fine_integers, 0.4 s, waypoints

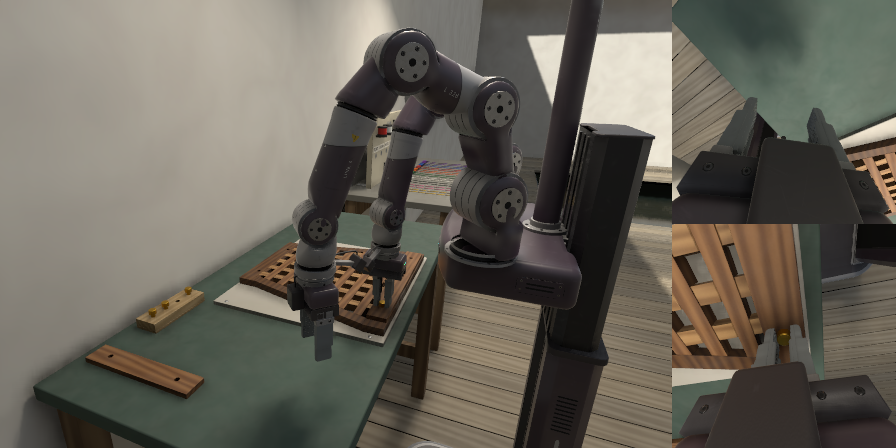R 270 84 62, 0 0 -100, -100 1 0, 17. L 310 387 130, 0 0 -100, 70 -71 0, 63. Base. Camera 48 947 566, 35 -88 -33, -93 -38 1
27035,8441,6167,22125,-22290,-40,1662,30985,38720,13040,29039,11964,-48,6252,0,0,0

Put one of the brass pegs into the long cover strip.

26935,8409,5831,22208,-22201,-18,2662,30946,38677,13067,28992,12104,10,6252,-3,-2,1
